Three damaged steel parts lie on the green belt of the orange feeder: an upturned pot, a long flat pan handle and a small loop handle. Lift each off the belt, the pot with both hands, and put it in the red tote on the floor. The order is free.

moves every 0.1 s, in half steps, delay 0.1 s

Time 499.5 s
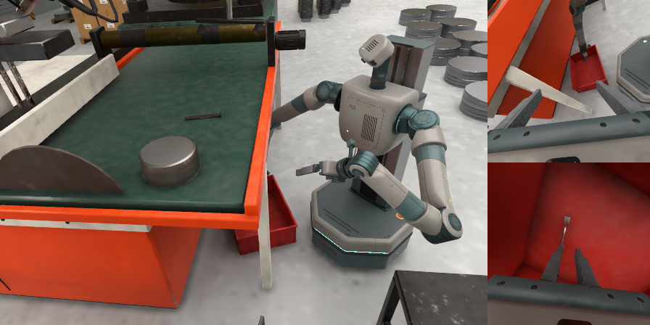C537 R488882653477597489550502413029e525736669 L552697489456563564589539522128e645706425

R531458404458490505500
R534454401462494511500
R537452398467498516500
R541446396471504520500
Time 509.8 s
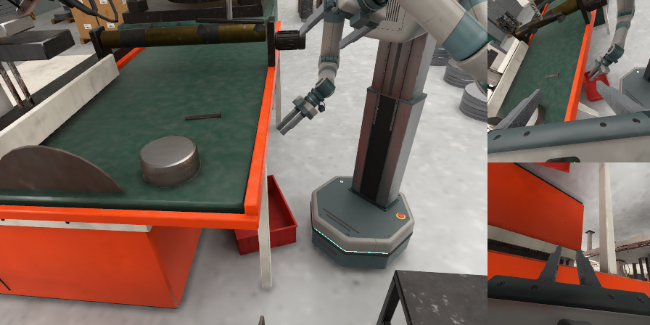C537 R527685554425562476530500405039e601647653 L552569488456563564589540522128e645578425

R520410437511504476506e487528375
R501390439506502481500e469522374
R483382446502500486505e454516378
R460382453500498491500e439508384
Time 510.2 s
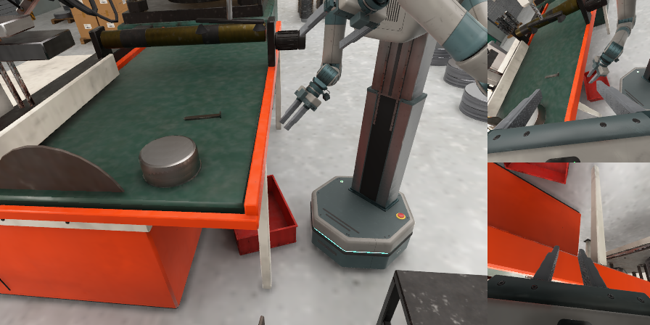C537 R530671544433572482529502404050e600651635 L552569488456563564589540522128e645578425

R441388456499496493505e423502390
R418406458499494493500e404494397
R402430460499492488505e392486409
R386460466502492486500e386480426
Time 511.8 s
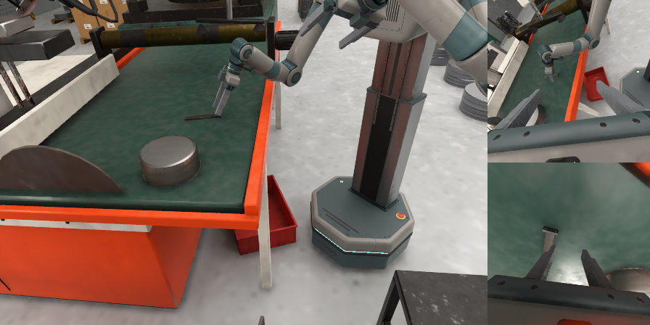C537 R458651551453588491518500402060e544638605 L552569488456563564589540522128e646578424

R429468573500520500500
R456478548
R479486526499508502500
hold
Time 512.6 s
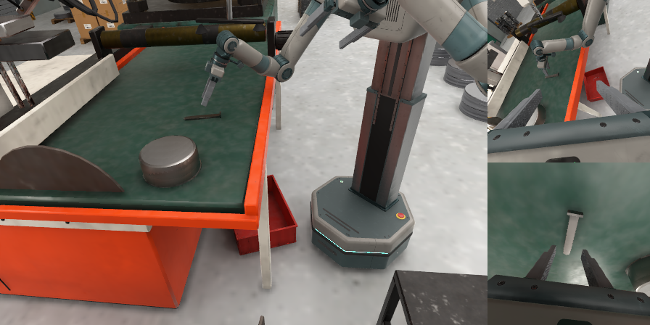C537 R447646562452588497507500400060e535633609 L552569488456563564589540522128e646578424

R480542500
R472566498501502503500
R471578500
R478572499
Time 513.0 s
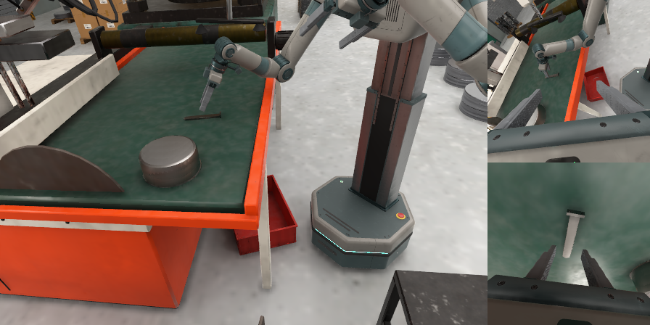C537 R443653562452588497506500400060e536633609 L552569488456563564589540522128e646578424

R488558501
R496540500
hold
hold
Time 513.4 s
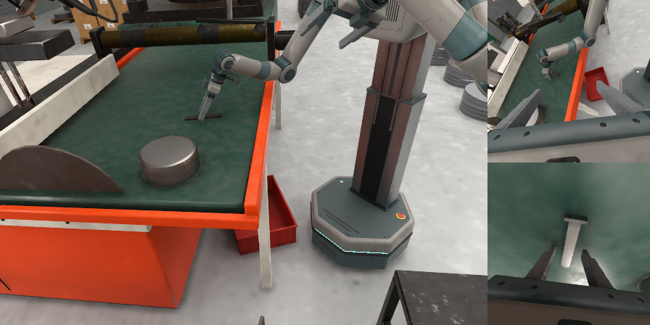C537 R441663561451587498506500400060e538635609 L552569488456563564589540522128e646578424

hold
hold
R501498503500500500460
R501498503500500500460
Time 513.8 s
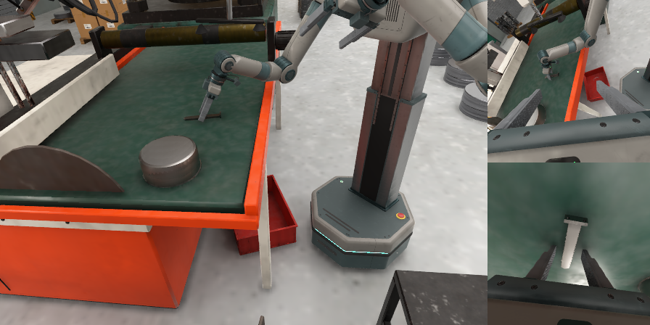C537 R441663561451587497506500400042e539635610 L552569488456563564589540522128e646578424

R501498503500500500460
R501498503500500500490
R502482501500500500490
R504452500500498500490
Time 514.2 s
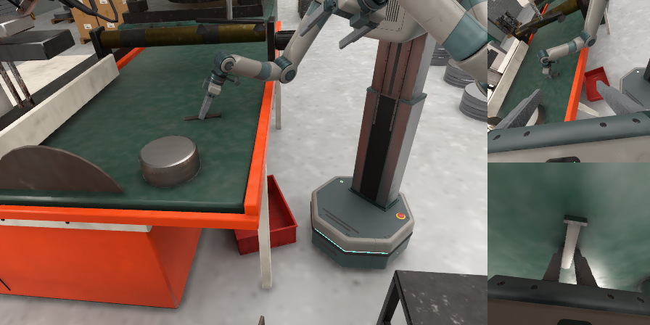C537 R441663561451587498506500400025e538635610 L552569488456563564589539522128e646578424

R523426493497494501500
R556420484496488500500
R589436473494480499500
R615462465493474497500
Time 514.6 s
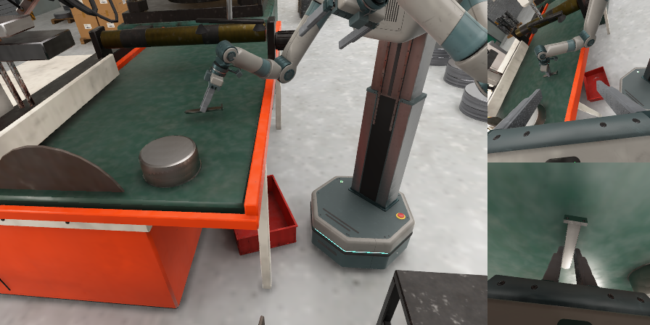C537 R448652559451587493512498401025e539635610 L552569488456563564589539522128e646578424

R630486460493472497500
R635500458491470496500
R636506457493470497500
R636508457493470497500e569532518
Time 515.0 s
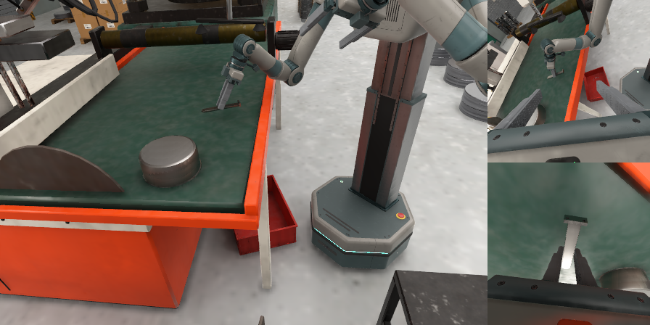C537 R469650552455587481528494404025e550642612 L552569488456563564589539522128e646578424

R637508455492472499500e570530516
R637506455492474499500
R636502452492474499500
R636498452492474499500
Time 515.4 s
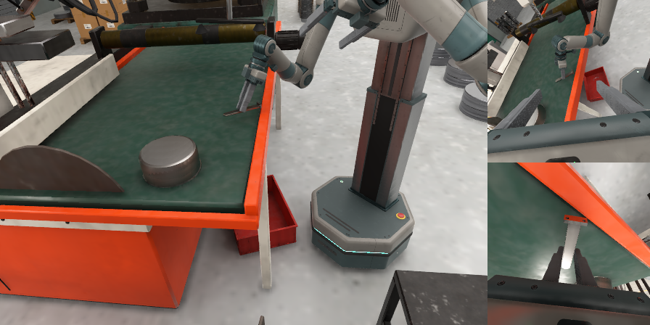C537 R489651546458586472541490409025e559646615 L552569488456563564589539522128e646578424

R635494454494476499500
R634494456494476499500
R635498460494478499500
R635506469496478498500
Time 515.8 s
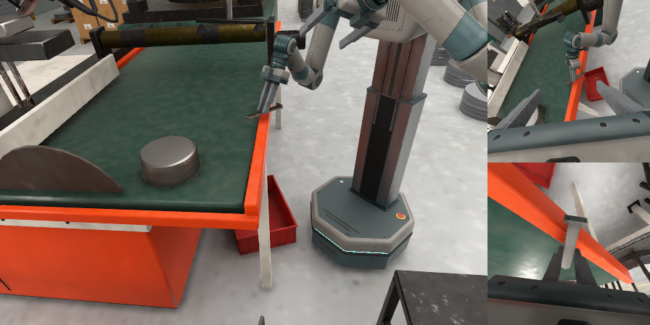C537 R511651538462585464553487416025e571649615 L552569488456563564589539522128e645578424

R629526491500482496500
R615552517506484492500
R589578545513490486500
R561596569518494484500
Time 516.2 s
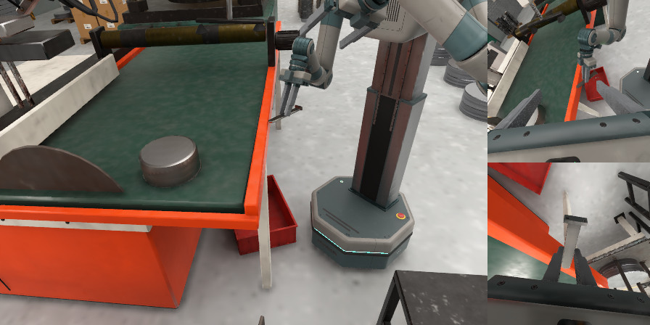C537 R532656536469586461561487422025e583652619 L552569488456563564589540522128e645578424

R532604585521498483500 L500498504
R513606592521502483500
R501600589521504483500
R495586579517504486500
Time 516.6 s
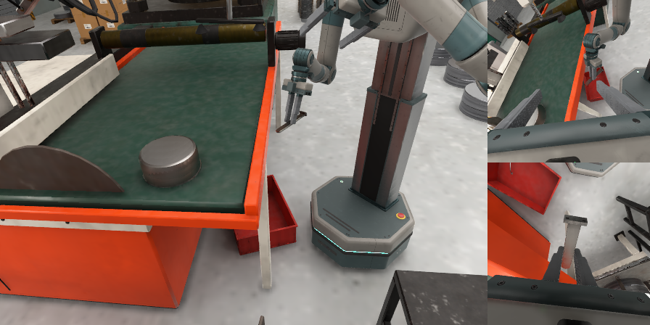C537 R537674549478593471560490421025e591652632 L552569488456563564589540522128e645578424

R495562559513502491500
R496534538509502495500
hold
hold
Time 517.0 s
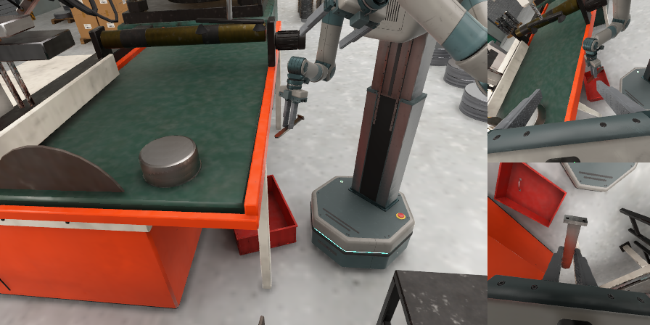C537 R536684559483596478559492419025e592650639 L552569488456563564589540522128e645578424

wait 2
R500500500 L501500503
R502504501 L501504503
R502512501e496514500 L501512503e497516501
R501520503e496524500 L501520503e497524501
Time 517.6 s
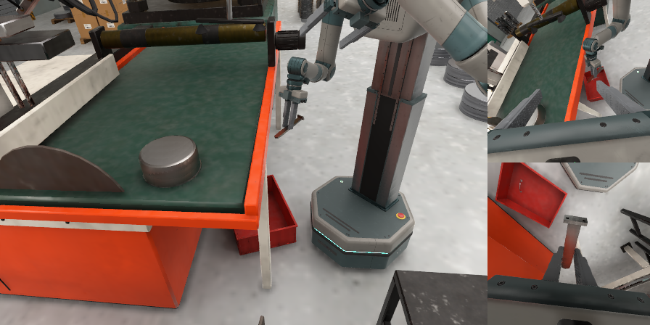C537 R536685559483596479558493419025e592651639 L552569488456563564589539522128e646579425

R501528503e494534499 L501528503e497534501
R499534502e495540498 L501534503e497538501
R499544502e496546498 L501544503e497546501
R501552503e498550499 L503552503e500554500
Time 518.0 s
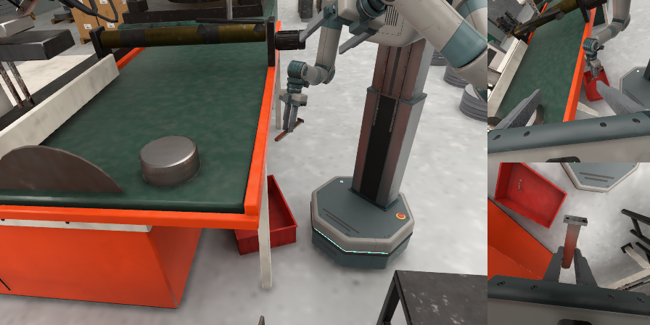C537 R536690559483596479558493419025e591657640 L552575488456563564589540522128e645585425

R501560503e502552501 L503558503e502558501
R502560501e502552501 L501560503e502560501
R502558501e500552500 L501558503e502558501
R502552501e498552499 L501554503e500554500
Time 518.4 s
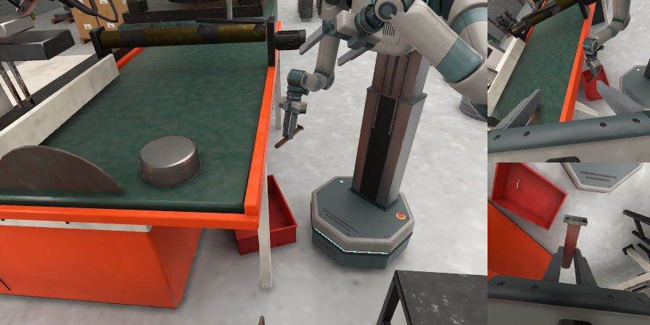C537 R536699559483596479558493419025e592663640 L552583488456563564589540522128e646592425

R501550503e498552499 L501550503e500552500
R501550503e499552497 L501550503e497552501
R501548503e497552497 L501548503e497552501
R502548501e497554497 L501550503e497554501
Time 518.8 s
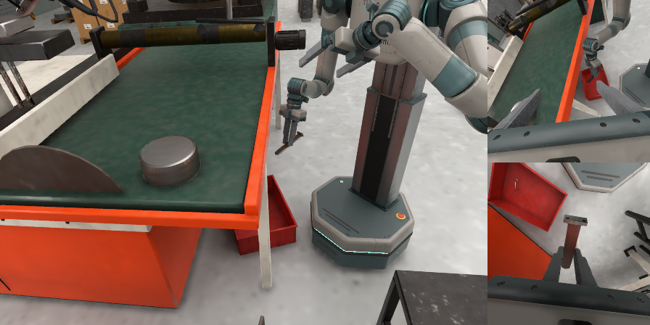C537 R536708559483596479558493419025e592672640 L552592488456563564589540522128e646601425

R500550500e497554497 L501552503e497554501
R500550500e497554497 L501550503e497554501
R499550502e496554498 L501548503e498552499
R501552503e498554499 L501550503e500554500
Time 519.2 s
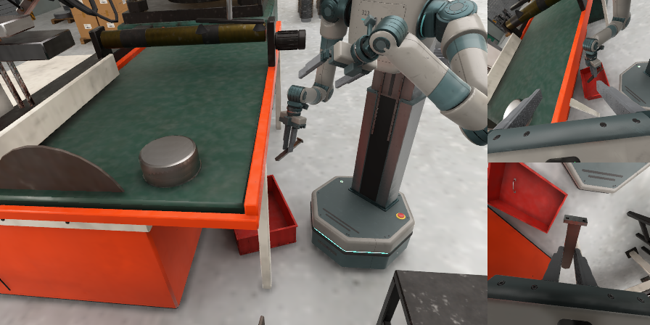C537 R536718559482596479558493419025e592683640 L552602488456563564589540522128e646612425

R501552503e498554499 L503552503e500554500
R501550503e499554497 L503552503e500554500
R502550501e497554497 L501550503e497554501
R502552501e498554499 L501552503e497556501
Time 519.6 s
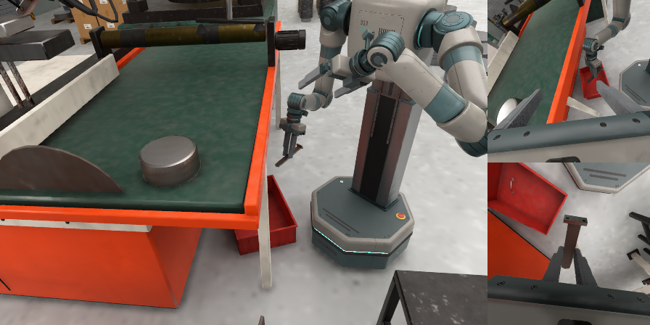C537 R536725559483596479558493419025e592690640 L552610488456563564589540522128e646619425

R502552501e498554499 L501552503e497556501
R499552502e498554499 L501552503e500554500
R499550502e499554497 L501550503e500554500
R501550503e499554497 L501550503e498552499
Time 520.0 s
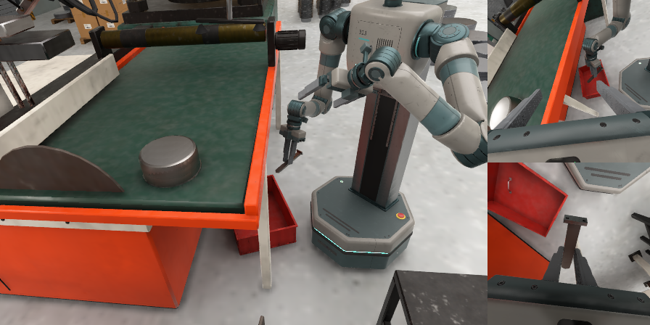C537 R536735559482596479558493419025e592701640 L552620488456563564589540522128e646630425

R502550501e497554497 L501550503e497554501
R502552501e498554499 L501552503e499556502
R500552500e498554499 L501552503e499554502
R499550502e498554499 L502552501e500554500
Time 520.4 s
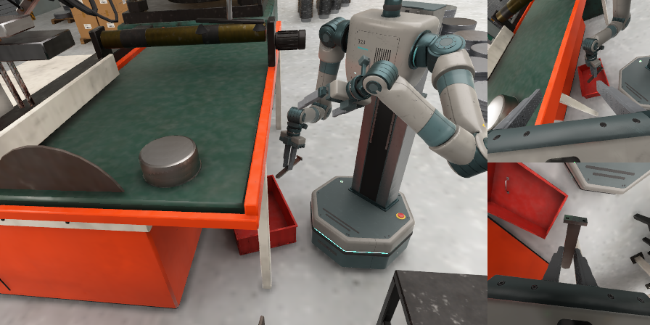C537 R536744559482596479558493419025e592710640 L552629488456563564589540523128e646639425

R501552503e498554499 L502552501e500554500
R501550503e498554499 L501550503e498554499
R502552501e498554499 L501550503e497554501
R500552500e499554497 L501552503e497554501
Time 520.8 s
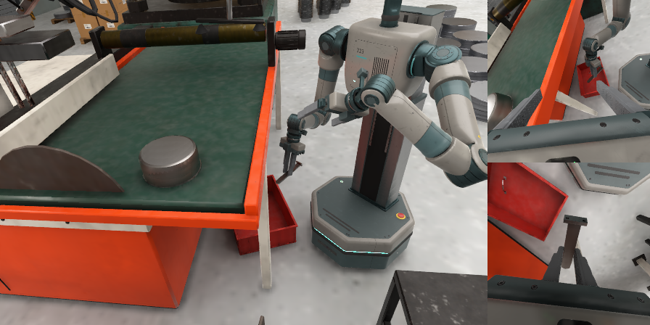C537 R536752559483596479558493419025e592716640 L552637488456563564589540522128e646645425

R500552500e499554497 L501552503e500554500
R499550502e499554497 L501552503e500554500
R501548503e498554499 L501550503e498554499
R501550503e498554499 L501550503e497554501
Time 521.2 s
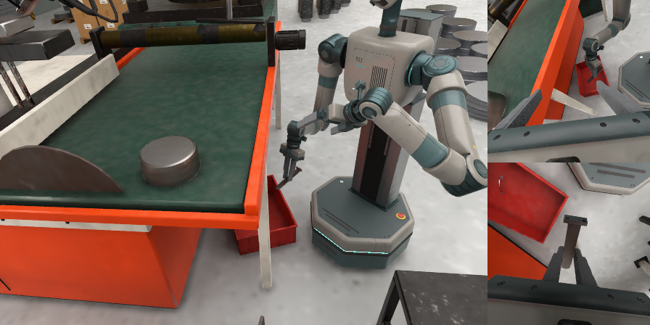C537 R536761559482596479558493419025e592725640 L552646488456563564589540522128e646654425

R502550501e498554499 L501550503e497554501
R502552501e498554499 L502552501e500554500
R500552500e498554499 L502552501e500554500
R499552502e498554499 L502552501e500554500
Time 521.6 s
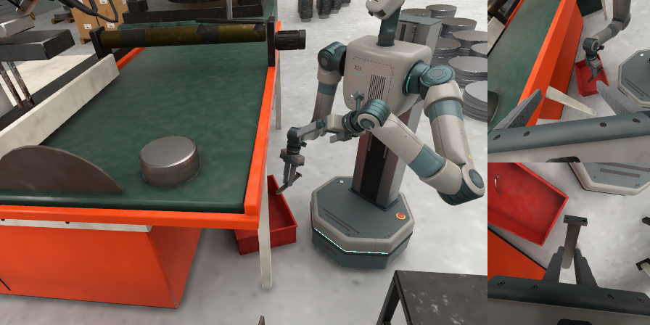C537 R536770559482596479558493419025e592734640 L552654489456563564589540522128e646663425

R499550502e498554499 L501550503e497554501
R502548501e497554497 L501548503e497552501
R502542501e495554496 L501542503e494548499
R502534501e495548496 L501534503e494542499
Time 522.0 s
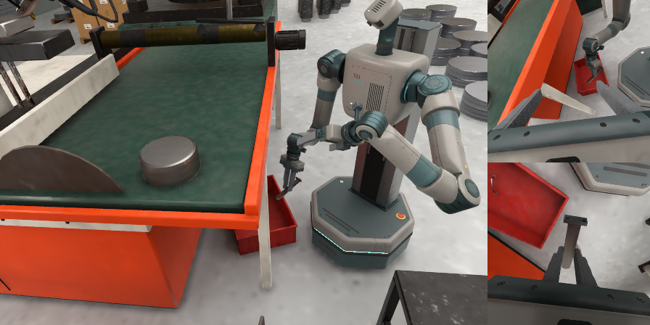C537 R536778559483596479558493419025e592743640 L552663488456563564589540522128e646672425

R500524500e495536496 L501524503e496532500
R499516502e497522497 L501516503e497520501
Re499512497
hold
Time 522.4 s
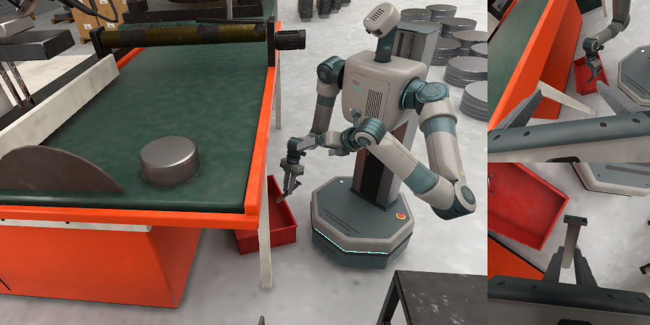C537 R536784559482596479558493419025e591750639 L552668489456563564589540522128e645678425

R502502501
hold
hold
R502502501 L501502503
R500512500e497512501 L501512503e500514500
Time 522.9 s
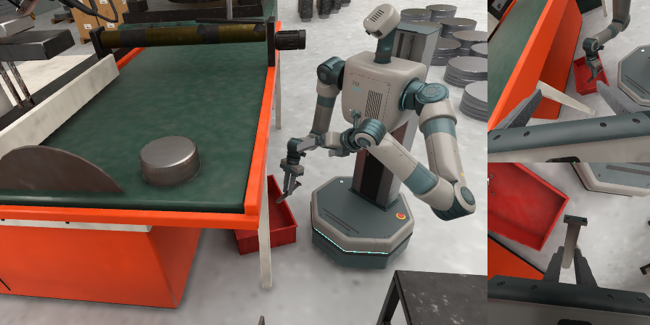C537 R536784559482596479558493419025e591750639 L552669489456563564589540522128e645678425

R500526500e497528501 L501526503e500528500
R499542502e497544501 L500544500e500546500
R499556502e502552501 L500556500e502558501
R501562503e504554502 L500562500e504562502
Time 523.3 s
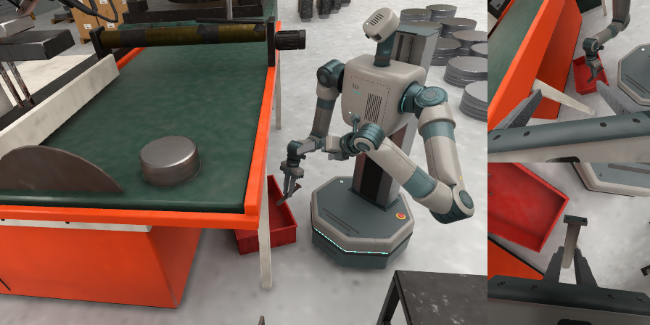C537 R536789559482596479558493419025e591754640 L552674489456563564589540522128e645682425

R502560501e502554501 L501560503e502560501
R502558501e500554500 L501558503e502558501
R500554500e498554499 L501556503e500556500
R500552500e498554499 L501554503e500556500
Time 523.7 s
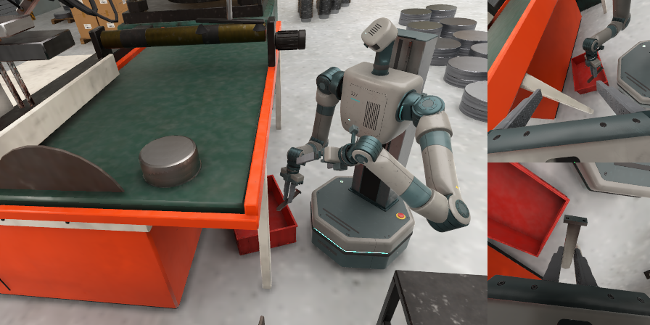C537 R536800559483596479558493419025e592763640 L552684488456563564589540522128e646692425

R500550500e498554499 L501550503e499554502
R500548500e498554499 L501548503e497554501
R501550503e498554499 L502550501e497554501
R501550503e498554499 L502550501e498554499
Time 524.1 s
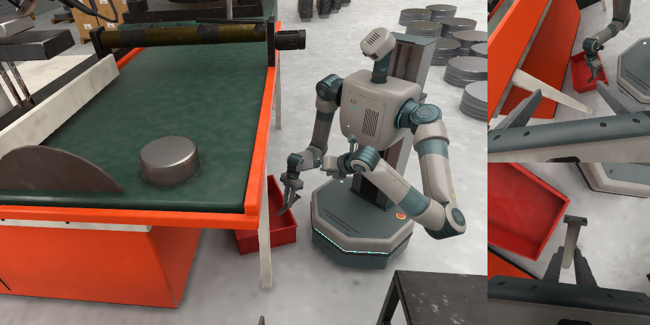C537 R536808559482596479558493419025e592772640 L552693489456563564589540522128e646701425

R501552503e500554500 L502552501e500554500
R500546500e499554497 L501546503e498550499
R500536500e495552496 L499536502e494544499
R500520500e495536496 L499520502
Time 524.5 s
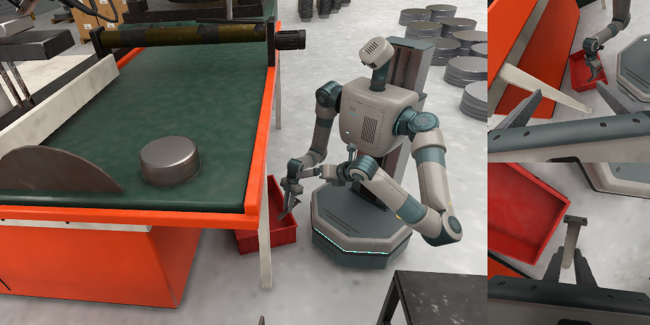C537 R536818559482596479558493419025e592783640 L552702489456563564589540522128e646711425

hold
hold
hold
R481518522500502500500
R461536546502506501500
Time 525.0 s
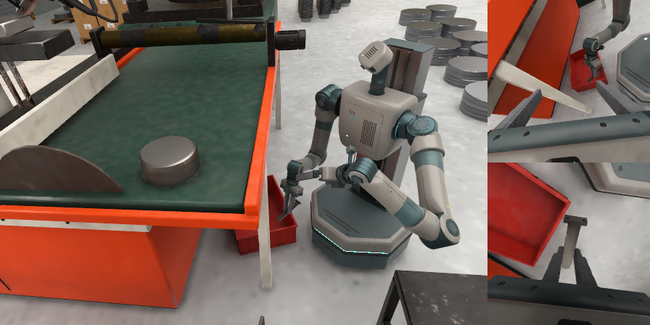C537 R536819559482596479558493419025e591785640 L552703488456563564589540522128e645713425

R442554570503508503500
R433564584505510504500
R427570592506510505500
R425574593505510504500
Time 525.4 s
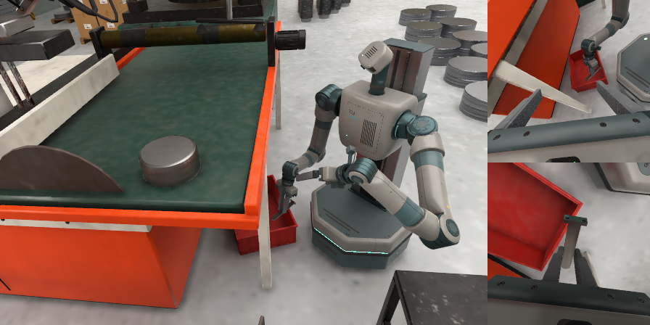C537 R527828570480596481555495417025e590783649 L552703489456563564589540522128e645713425

R425574593505510504500
R427576592505508504500
R429578593503508503500
R429578593502506505500
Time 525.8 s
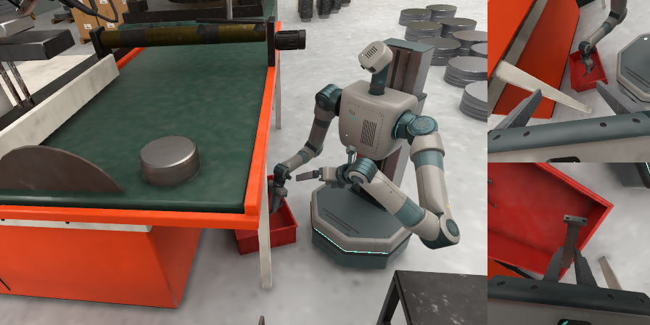C537 R514841585478596485551498414025e587780658 L552703489456563564589540522128e645713425

R432580592
R434580593500504504500
R434580591500504504500
R436580592498504504500
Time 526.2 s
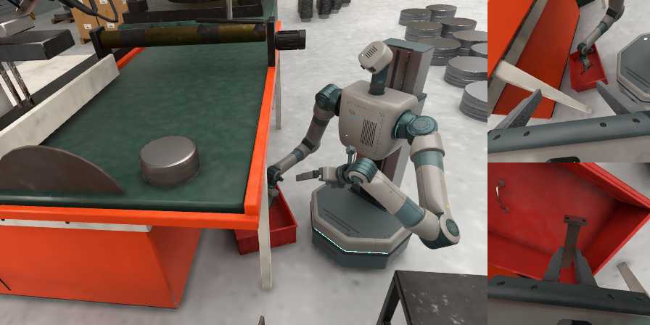C537 R504853599476596486549499413025e585777663 L552703489456563564589540522128e645713425

R438580593498504505500
R439580595497504507500
R441578596496504509500
R442576599495506511500
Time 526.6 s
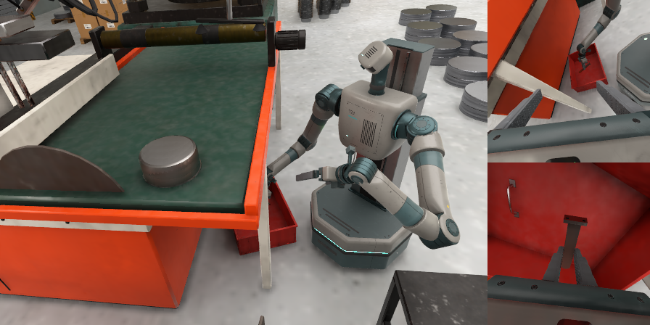C537 R494867614473595485547499412025e580775666 L552704489456563564589539522128e645713425

R443574601493510515500
R445574600492512518500
R451574592493514521500
R462576579494514519500
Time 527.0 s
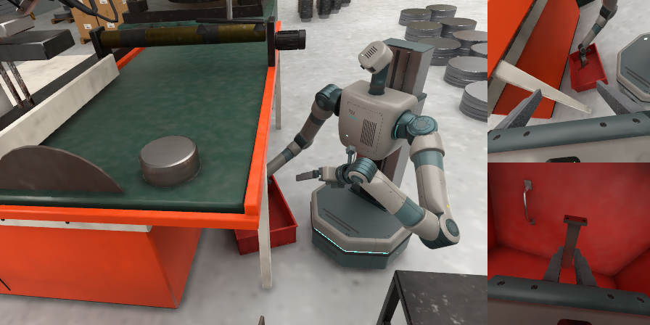C537 R484880630466592482543498410025e574773668 L552703489456563564589539522128e645713425

R474576556497510516500
R485572537499508513500
R493560521
R497546512
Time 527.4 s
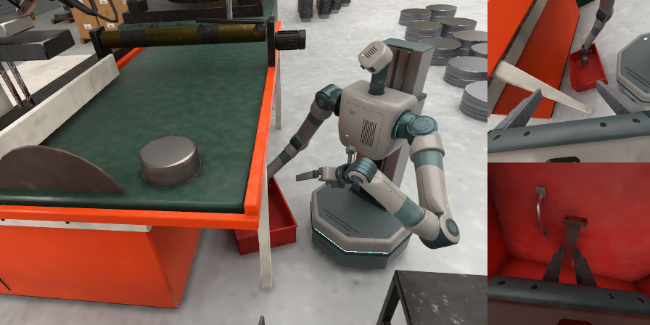C537 R479893641456588481537499407025e567774663 L552704489456563564589539522128e645713425

R497526507
hold
hold
hold
